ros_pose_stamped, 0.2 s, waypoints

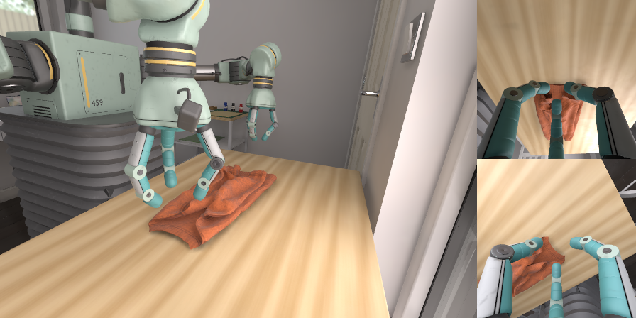R 535 -283 899, 0 0 -100, -96 -28 0, 50, tips 0 -33 147, 29 16 147, -29 17 146. L 506 197 873, -1 -9 -100, 91 41 -4, 26, tips 0 22 146, 18 -10 145, -18 -10 145. Base. Camera 725 -540 1050, -34 89 -32, 93 37 5
right_pose: {position: {x: 0.5346, y: -0.2829, z: 0.8991}, orientation: {x: 0.801, y: -0.598, z: -0.001, w: 0.001}}
right_gripper: {position: 0.0505}
right_thumb: {thumb_x: 0.0000, thumb_y: -0.0333, thumb_z: 0.1468}
right_index: {index_x: 0.0287, index_y: 0.0163, index_z: 0.1465}
right_middle: {middle_x: -0.0288, middle_y: 0.0167, middle_z: 0.1463}
left_pose: {position: {x: 0.5059, y: 0.1971, z: 0.8734}, orientation: {x: 0.541, y: 0.840, z: -0.040, w: 0.021}}
left_gripper: {position: 0.0263}
left_thumb: {thumb_x: 0.0000, thumb_y: 0.0224, thumb_z: 0.1457}
left_index: {index_x: 0.0180, index_y: -0.0103, index_z: 0.1450}
left_middle: {middle_x: -0.0176, middle_y: -0.0101, middle_z: 0.1453}
base: {forward: 0.0000, left: 0.0000, turn_left: 0.000}

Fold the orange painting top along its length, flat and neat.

right_pose: {position: {x: 0.5346, y: -0.2828, z: 0.8991}, orientation: {x: 0.801, y: -0.598, z: -0.001, w: 0.001}}
right_gripper: {position: 0.0501}
right_thumb: {thumb_x: 0.0000, thumb_y: -0.0331, thumb_z: 0.1467}
right_index: {index_x: 0.0289, index_y: 0.0163, index_z: 0.1465}
right_middle: {middle_x: -0.0290, middle_y: 0.0167, middle_z: 0.1463}
left_pose: {position: {x: 0.5163, y: 0.1687, z: 0.8656}, orientation: {x: 0.540, y: 0.839, z: -0.061, w: 0.035}}
left_gripper: {position: 0.0348}
left_thumb: {thumb_x: 0.0000, thumb_y: 0.0256, thumb_z: 0.1469}
left_index: {index_x: 0.0217, index_y: -0.0123, index_z: 0.1465}
left_middle: {middle_x: -0.0224, middle_y: -0.0126, middle_z: 0.1471}
base: {forward: 0.0001, left: 0.0001, turn_left: 0.000}
